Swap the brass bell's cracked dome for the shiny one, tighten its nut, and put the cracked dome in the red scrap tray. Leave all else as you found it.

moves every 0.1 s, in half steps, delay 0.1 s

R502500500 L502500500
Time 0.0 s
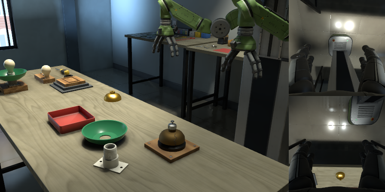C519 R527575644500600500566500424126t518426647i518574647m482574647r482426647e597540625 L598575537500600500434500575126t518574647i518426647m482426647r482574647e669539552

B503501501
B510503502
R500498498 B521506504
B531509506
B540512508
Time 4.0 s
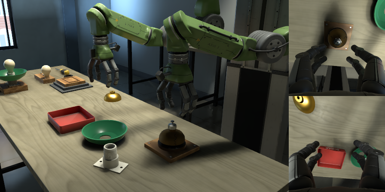C519 R458582524501600501572500431089t518447646i518552646m482552646r482448646e528541548 L524585461501600500432500573061t518543647i518466647m482466647r482534647e597539481

R547510409 Lt500489500i500513500m500513500r500487500
R558508414 Lt500488500i500512500m500512500r500488500
R561510426 Lt500487500i500506500m500506500r500494500
R555508440 Lt500487500i500504500m500504500r500496500
R543508457 Lt500495499i500508498m500508498r500492498
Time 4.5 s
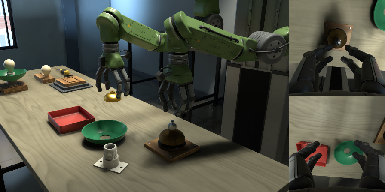C519 R471585502500600501572501431089t518448646i518553647m482553647r482447647e532545542 L524585461500600500432500573028t518525647i518481647m482481647r482519647e597540481

R529504471 Lt500484494i500525489m500525489r500475489
R516500486 Lt500496500i500500499m500500499r500500499
Lt500490497i500509496m500509496r500491496
R504498500 Lt500504503i500487505m500490504r500510504
Lm500492503r500508503
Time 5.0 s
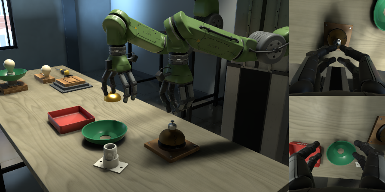C519 R476586496500600500572500431089t518448646i518553647m482553647r482447647e535546540 L524585461500600500432500573003t518512644i518493643m482492643r482508643e597540481

hold
hold
L504498500
R504498500 L506498501
hold
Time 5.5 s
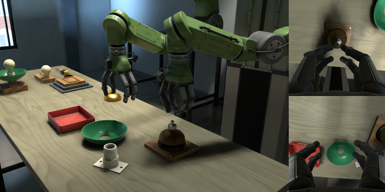C519 R476586496500600500572500431089t518448646i518553647m482553647r482447647e535546540 L525585461500600500432500573017t518517647i518484646m482483646r482517646e597540481

hold
hold
L498510498500512500500
L493520495500524500500
L491524493500530500500
L493522493500534500500
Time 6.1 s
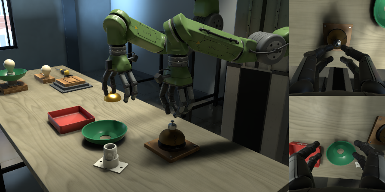C519 R476586496500600500572500431089t518448646i518553647m482553647r482447647e535546540 L524588460500600500440500580017t518517647i518484646m482483646r482517646e596541480

L495522493500536500500
L496522496500536502500
L498520496500536502500
L500524498500536500500
L500524500500530500500
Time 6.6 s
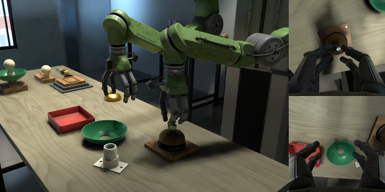C519 R476586496500600500572500431089t518448646i518553647m482553647r482447647e535546540 L522594459500600500467500594017t518517647i518484646m482483646r482517646e595542480

L502522500500524502500
L502514500500514502500
hold
hold
hold
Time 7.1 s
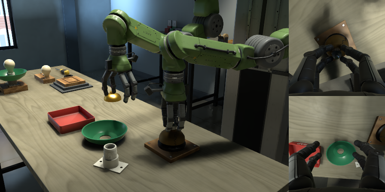C519 R476586496500600500572500431089t518448646i518553647m482553647r482447647e535546540 L522599459500600500484500599017t518517647i518484646m482483646r482517646e595543480

L502498500500496500500t500494500i500504500m500505500r500495500
L502500500498492500500
L502500500498490500500t500494500i500504500
L502500500500490500500t500494500i500505500m500505500r500495500
L502498500500488500500t500494500m500505500r500495500
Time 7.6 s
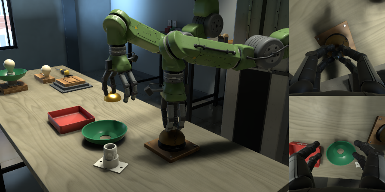C519 R476586496500600500572500431089t518448646i518553647m482553647r482447647e535546540 L521599459500600500478501597006t518510647i518488646m482488646r482512646e595543480

L502500500500478500500t500494500i500505500m500505500r500495500
L502500500500444502500t500500499i500505500m500501500r500498500
L504500498500408502500t500495498i500504498m500505498r500495498
L504498500500392500500t500490495i500512494m500514493r500488494
L502498500500388500500t500483492i500519489m500522489r500480489
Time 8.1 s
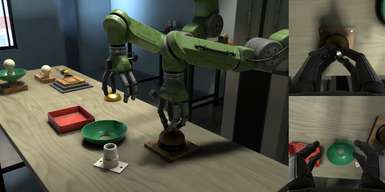C519 R476586496500600500572500431089t518448646i518553647m482553647r482447647e535546540 L522599458500600500434500575000t519507647i518493646m482492646r482507646e595545480

L502498500500388502500t500483491i500520489m500521489r500480489
L502496500500388502500
L502496500500388500500
L502496500500388500500
L502496500500388500500
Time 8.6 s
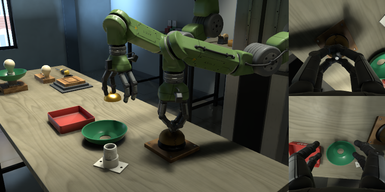C519 R476586496500600500572500431089t518448646i518553647m482553647r482447647e535546540 L521599459500600500402500482000t520503646i518496644m482497644r482502644e595550480

L502496500500388500500
L502496500498388500500
L502496500498388500500
L504496500500388502500
L504496500500388502500
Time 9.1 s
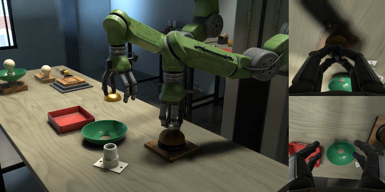C519 R476586496500600500572500431089t518448646i518553647m482553647r482447647e535546540 L521599459500600499466500406000t520503646i518496644m482496645r482502644e594553480

L502496500500388500500
L502496500500388500500
L504496500500388500500
L504496500500388500500
L504496500500388502500
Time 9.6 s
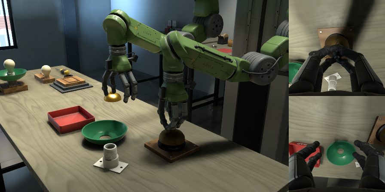C519 R476586496500600500572500431089t518448646i518553647m482553647r482447647e535546540 L521599458500600500563499422000t520503645i518496644m482496645r482502644e593557479

L504496500500388502500
L504496500500388500500
L502496500500388500500
L502496500500390502500
L502496500500390502500
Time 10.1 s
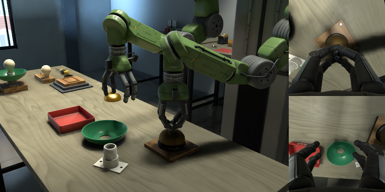C519 R476586496500600500572500431089t518448646i518553647m482553647r482447647e535546540 L521599458500600500599500514000t520503646i518496644m482496645r482502644e592560479

L502496500500388500500
L502496500500394500500
L502496500500434502500
L502496500500476502500
hold
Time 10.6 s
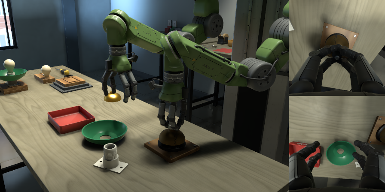C519 R476586496500600500572500431089t518448646i518553647m482553647r482447647e535546540 L522599458500600500558500581000t520503646i518496644m482496645r482502644e591562479

Lt498490495i500511495m500512494r500490495
hold
hold
L502498500500504500500t499492496i500510495m500510495r500491496
L502498500500508500500t499500498i500502498m500501498r500499499
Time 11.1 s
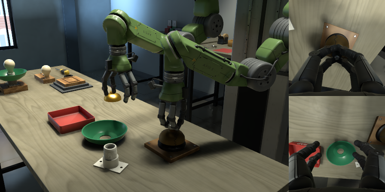C519 R476586496500600500572500431089t518448646i518553647m482553647r482447647e535546540 L522599458500600500559500581000t519503646i518496645m482497645r482503644e591562479

L502498502500512500500t499509501i500493501m500492501r500509502
L502496502500520500500t499512501i500490502m500488502r500512502
L502496500500554500500t499512502i500489503m500487503r500512503
L504500500500592500500m500491502r500510502
L504500500500610500500t500501501i500497501m500497501r500504501
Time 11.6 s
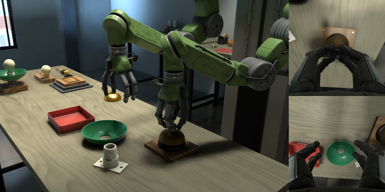C519 R476586496500600500572500431089t518448646i518553647m482553647r482447647e535546540 L521598458500600500581500559013t518515647i518486647m482486646r482514646e591561479

L504500502500612498500t500499500r500500499
L502500500500612498500i500501500m500501500r500498500
L502498500500614500500
L504498500500614500500
L502498500500614500500m500501500
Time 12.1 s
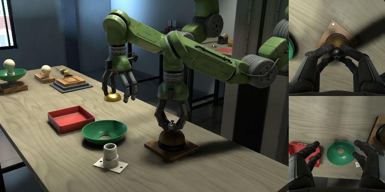C519 R476586496500600500572500431089t518448646i518553647m482553647r482447647e535546540 L521598458500600500587500451014t518515647i518485647m482485647r482515647e592559479

L502500500500612500500
L502498500500612500500
L504498500500614500500
L502498500500614500500
L502500500500612500500
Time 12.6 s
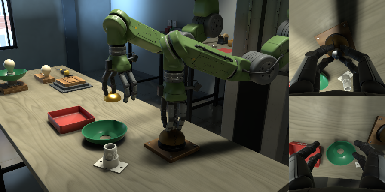C519 R476586496500600500572500431089t518448646i518553647m482553647r482447647e535546540 L521599458500600500501500400014t518515647i518485647m482485647r482515647e593556479

L502498500500614500500
L504498500500614500500
L504498500500614500500
L504500500500612500500
L502498500500612500500
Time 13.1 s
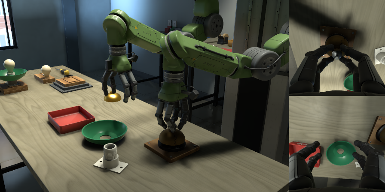C519 R476586496500600500572500431089t518448646i518553647m482553647r482447647e535546540 L522599458500600500414500449014t518515647i518485647m482485647r482515647e594552479

L502498500500614500500
L502498500500614500500
L504500500500612500500
L502500500500612500500
L502498500500614500500
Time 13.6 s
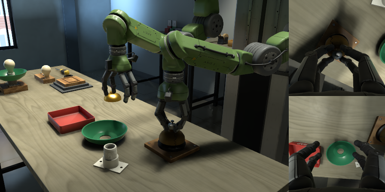C519 R476586496500600500572500431089t518448646i518553647m482553647r482447647e535546540 L521599458500600500413500549014t518515647i518485647m482485647r482515647e595548480

L502498500500614500500
L502498500500614500500
L504498500500606500500
L504500502500566500500
L502500500500524500500
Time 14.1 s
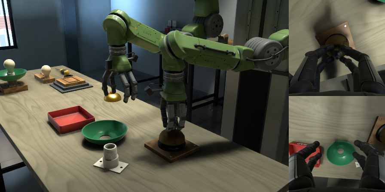C519 R476586496500600500572500431089t518448646i518553647m482553647r482447647e535546540 L522599458500600500482500598014t518515647i518485647m482485647r482515647e595545480

L502498500
hold
Lt500497500i500504500m500504500r500496500
L502498500500496500500t500495500i500506500m500506500r500494500
L502498500500492500500t500495500i500506500
L502498500500490500500t500495500i500506500m500506500r500494500
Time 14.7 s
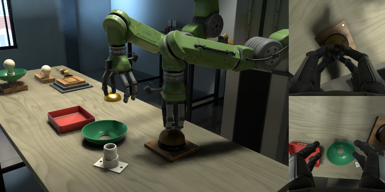C519 R476586496500600500572500431089t518448646i518553647m482553647r482447647e535546540 L521598459501600500485501599006t518511647i518489647m482489647r482511647e595545480

L502498500500490502500t500495500i500506500m500506500r500494500
L502498500500486502500t500495500i500505499
L504498500500476500500t500495498i500509496m500509496r500491496
L502498500500444500500t500489495i500517492m500517492r500483492
L502498500500410500500i500517492
